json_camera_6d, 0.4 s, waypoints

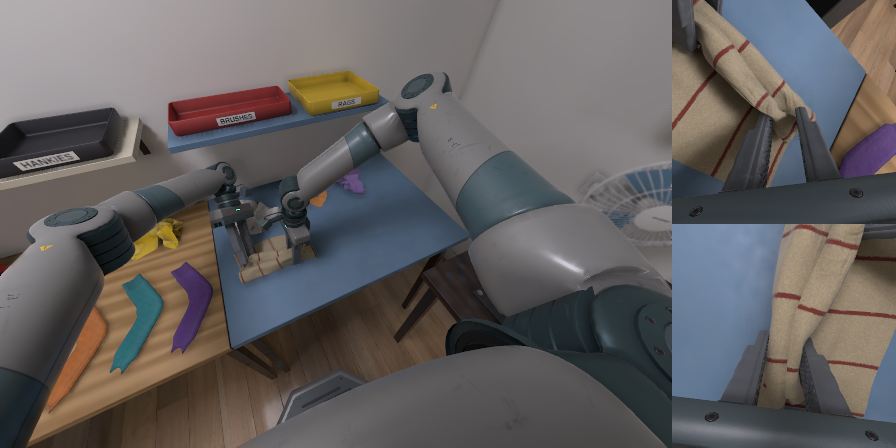R -142 106 741, -15 70 70, -48 -66 57, 33. L -276 106 701, 25 95 16, -30 24 -93, 26. Base. Head -23 49. Camera 649, 0 -65 -76
{"right": {"position": [-0.142, 0.106, 0.741], "rotation": [-0.863, 0.254, -0.437, -0.484, -0.665, 0.569], "gripper": 0.033}, "left": {"position": [-0.276, 0.106, 0.701], "rotation": [0.921, -0.185, -0.343, -0.298, 0.236, -0.925], "gripper": 0.026}, "base": [0.000, 0.000, 0.000], "head": [-0.395, 0.858]}

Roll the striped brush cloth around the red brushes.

{"right": {"position": [-0.141, 0.106, 0.740], "rotation": [-0.861, 0.257, -0.438, -0.487, -0.662, 0.569], "gripper": 0.029}, "left": {"position": [-0.276, 0.097, 0.689], "rotation": [0.953, -0.116, -0.279, -0.219, 0.371, -0.903], "gripper": 0.029}, "base": [0.000, 0.000, 0.000], "head": [-0.395, 0.858]}
